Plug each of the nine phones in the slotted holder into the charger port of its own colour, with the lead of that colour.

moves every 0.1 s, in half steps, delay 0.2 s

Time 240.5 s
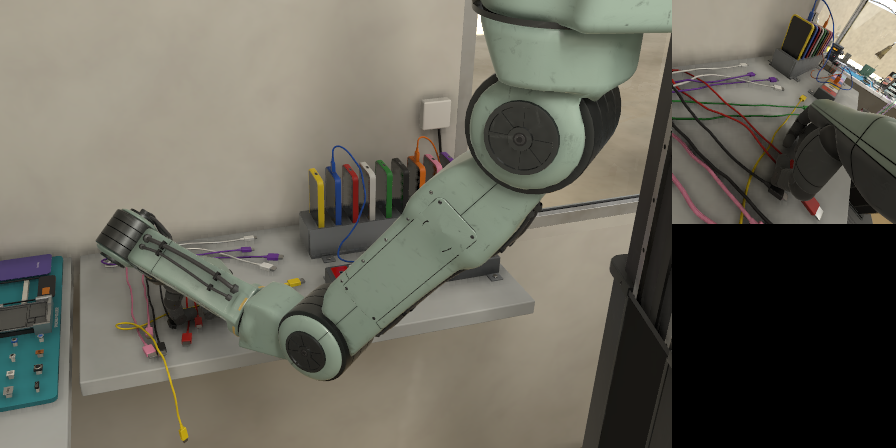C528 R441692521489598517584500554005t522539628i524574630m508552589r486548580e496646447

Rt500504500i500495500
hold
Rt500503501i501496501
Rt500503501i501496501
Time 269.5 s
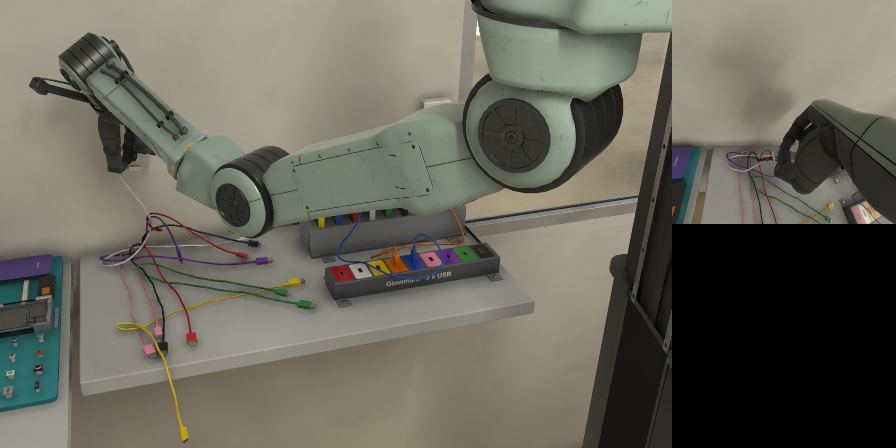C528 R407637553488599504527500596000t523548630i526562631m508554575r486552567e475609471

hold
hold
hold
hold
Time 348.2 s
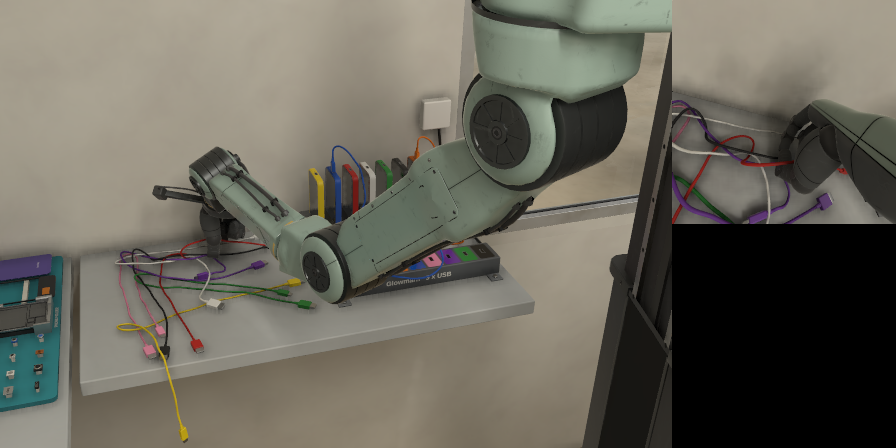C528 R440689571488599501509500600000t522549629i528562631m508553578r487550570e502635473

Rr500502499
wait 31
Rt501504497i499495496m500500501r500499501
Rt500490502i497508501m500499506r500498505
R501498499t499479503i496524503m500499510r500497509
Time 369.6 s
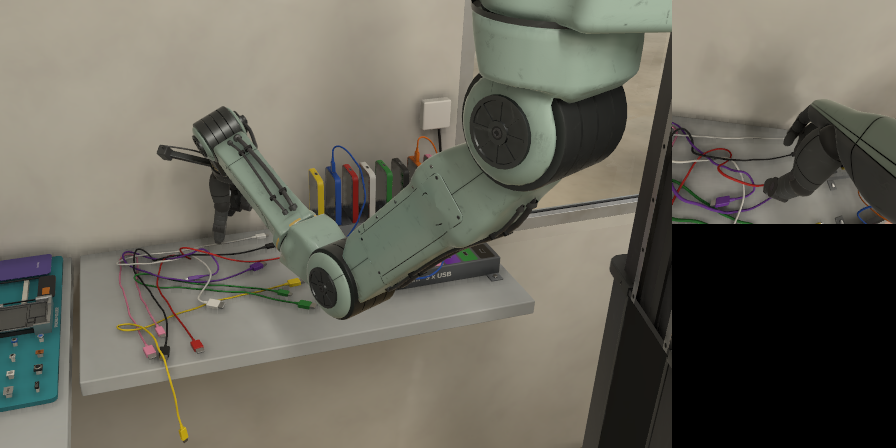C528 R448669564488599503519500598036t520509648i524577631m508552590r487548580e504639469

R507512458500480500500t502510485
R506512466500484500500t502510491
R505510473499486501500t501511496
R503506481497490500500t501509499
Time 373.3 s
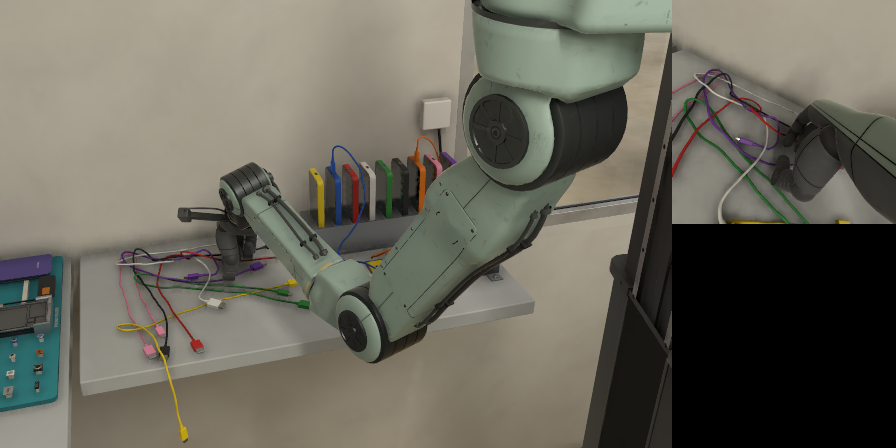C528 R448691555488599498488500599007t522538628i524575631m508552590r487548580e514650459

R494492498500490500500t500502500i500499500m500500499r500501500
R490492496500486500500t500503499i500497499m500500498r500500498
R486490495501482501500t500499501i500500501m500500501r500500501
R483492495501482501500
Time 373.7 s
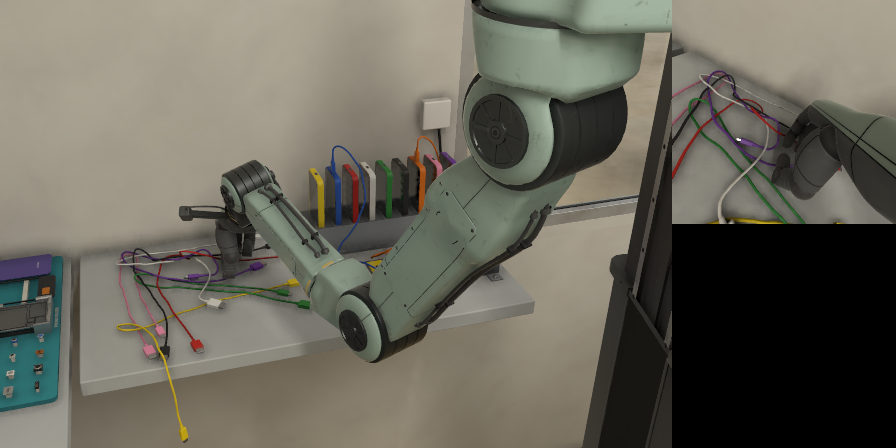C528 R447689554488599498484500599003t522540628i524573630m508552589r487548579e514650460

R483500495500486500500
R484506497499490501500i500501500
R489508498499494501500
R493508499500496500500
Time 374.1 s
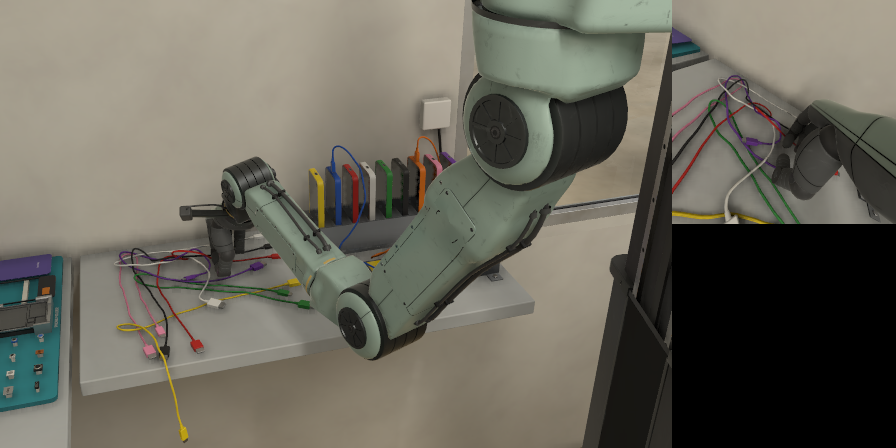C528 R444688553489599497472500596004t522540629i524573631m508552589r487548580e514649460

R496506499
R497506500
hold
Ri499500500
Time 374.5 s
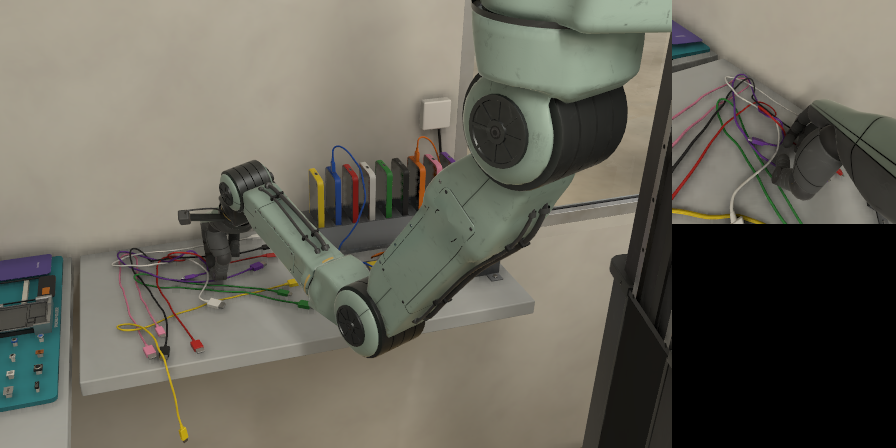C528 R442690553489599496468500595004t522540629i524574631m508552589r487548580e514649461

hold
hold
hold
hold
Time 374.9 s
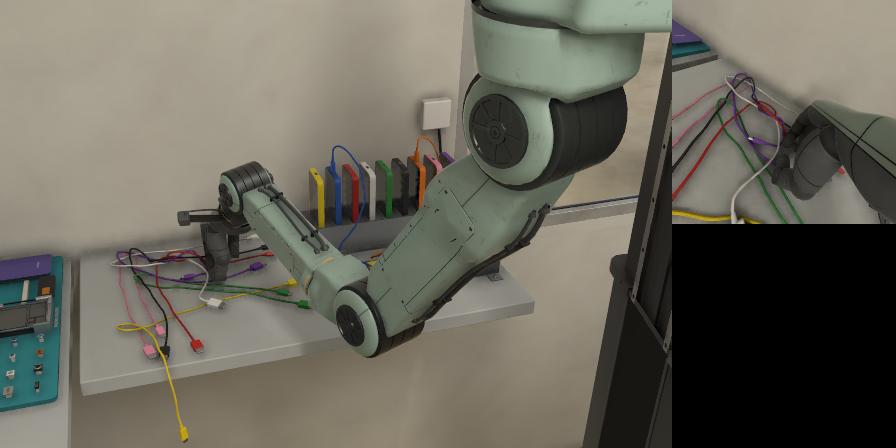C528 R442690553488599496468500595004t522539629i524574631m508552589r487548580e514649461

hold
hold
hold
Ri500499500
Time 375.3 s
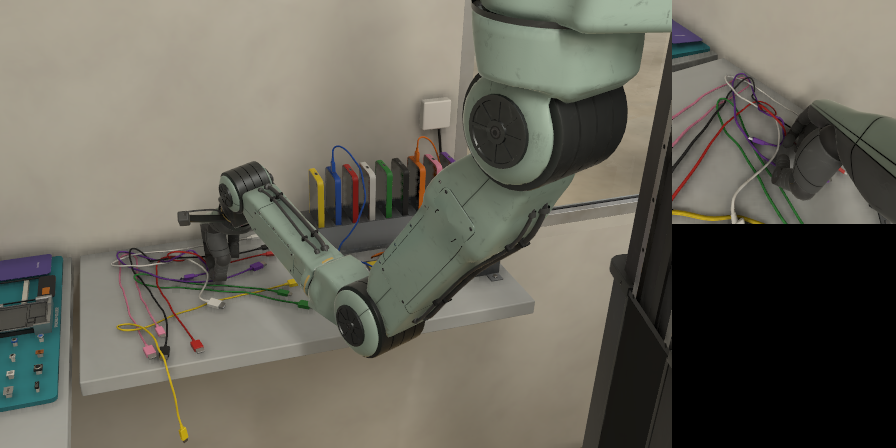C528 R442690553488599496468500595004t522539629i524574631m508552589r487548580e514649461

Ri500499499
R501498499t500499500i500500499
R503494497
R505488497
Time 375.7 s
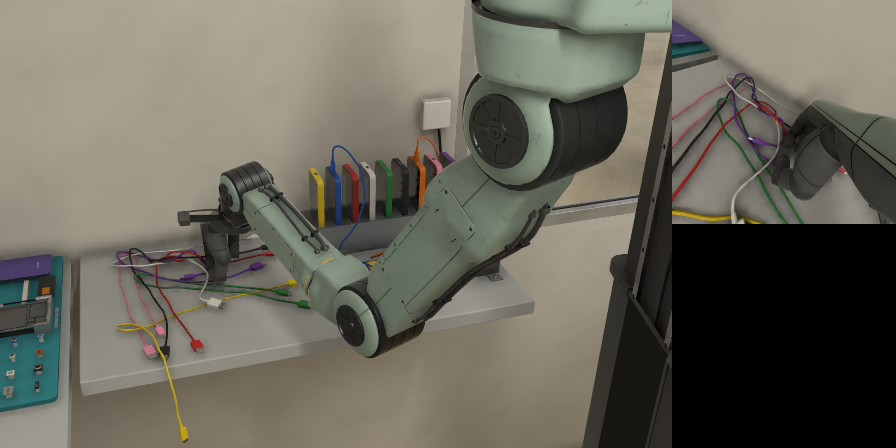C528 R442690553488599496468500595004t522539629i524573631m508552589r487548580e514649461

R508480494
R511470488i500500501
R511460478
R510458471500494500500
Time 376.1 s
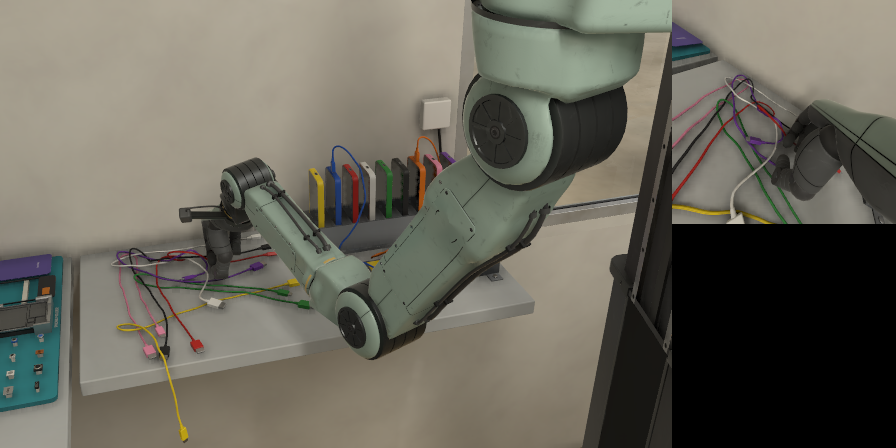C528 R443688552488599496468500595005t522539629i524574630m508552589r487548580e514649460

R504462469500484500500
R496470472499474499500
R492480479499462499500
R489490485499450499500
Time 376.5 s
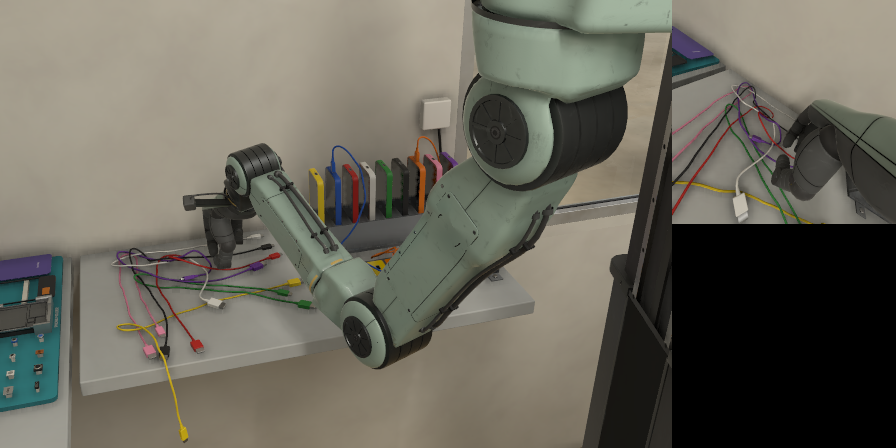C528 R445679546488599496463499593005t522538629i524574631m508552589r487548580e516651458

R487496491499442501500
R486500495499438501500
R487502497499438501500
R486500495499438501500
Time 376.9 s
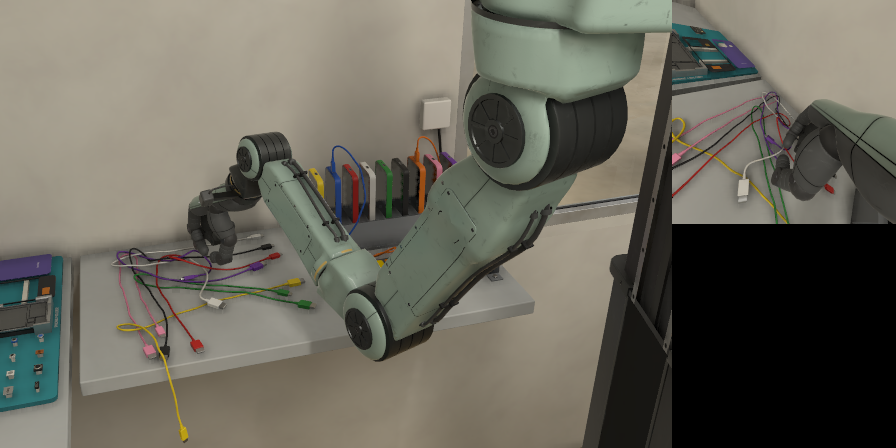C528 R442676542491599492433500574005t522538629i524574631m508552589r487548580e517649461

R487500494500436500500
R487500494500436500500
R486500495499438501500
R486502495499440501500
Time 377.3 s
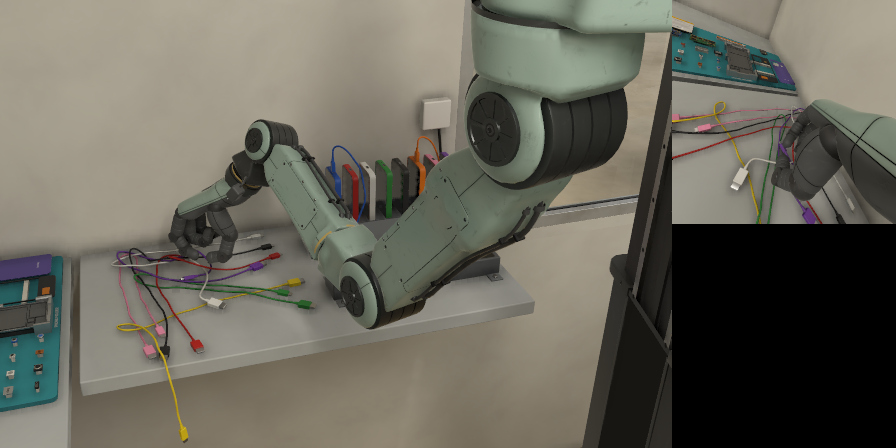C528 R439677541496599489406500533005t522538629i524574631m508552589r487548580e515643471

R487508494500446500500
R490512494500456500500
R494516495500470500500
R497518497500482500500
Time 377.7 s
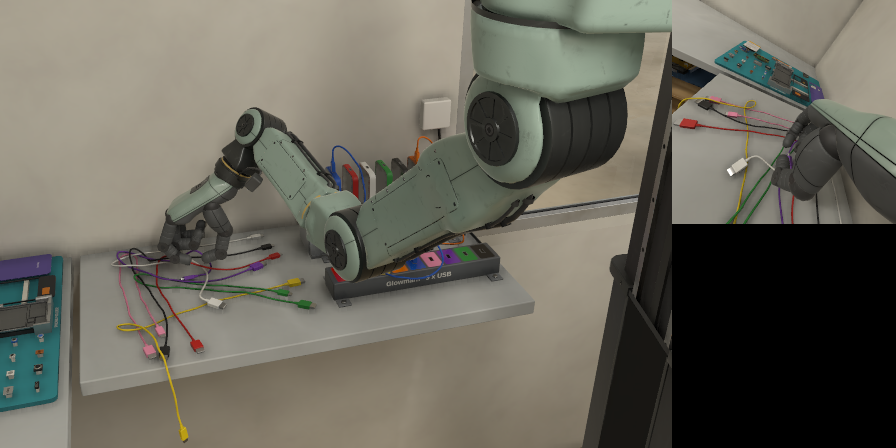C528 R437678540501599488401500488005t522538629i524574631m508552589r487548580e509631482

R499516499500490500500
R500512500
hold
hold
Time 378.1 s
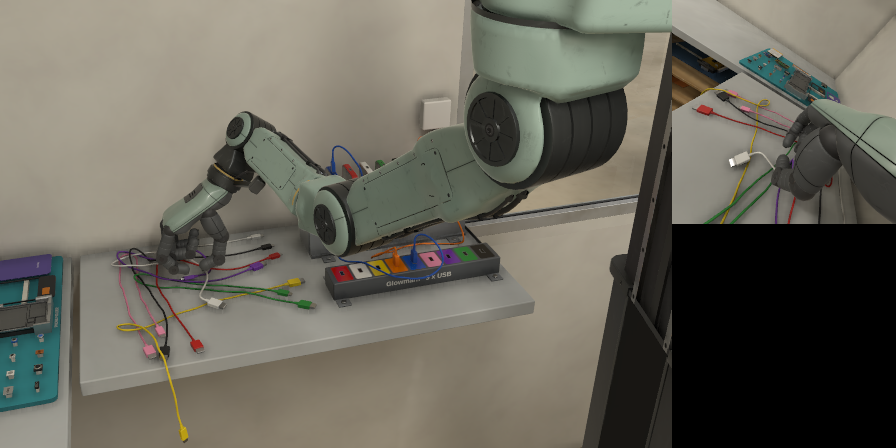C528 R436681539503599488404500471005t522538629i524574631m508552589r487548580e506625486

R500500500
hold
hold
R501506496500508500500t500501500i500499500
R502514489500516500500t500505500i500495500
